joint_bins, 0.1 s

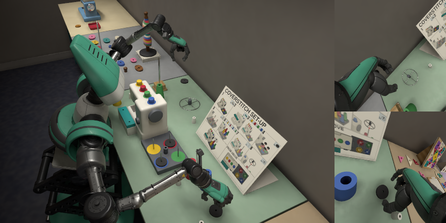R joints 93 85 -64 107 65 -70 45, 581 -441 66, 0 0 -100, 94 -35 0, 43, tips 15 7 119, 15 86 120, 7 44 74, -10 40 66, -21 39 60. L joints 142 59 -78 97 88 -98 38, 558 264 317, -1 0 -100, -100 0 1, 39, tips 15 -20 125, 24 -73 126, 6 -74 126, -10 -40 66, -21 -39 60. Torso joints 87. Base. Camera 305 -1005 1008, 11 77 -63, 99 -15 0

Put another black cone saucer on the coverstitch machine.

128 128 128 128 128 128 128 114 128 128 128 128 128 128 128 128 128 128 128 128 128 128 128 128 128 128 128 128 128 128 103 128 128 128 128 128 128 128 128 128 128 128 128 128 128 128 128 128 128 128
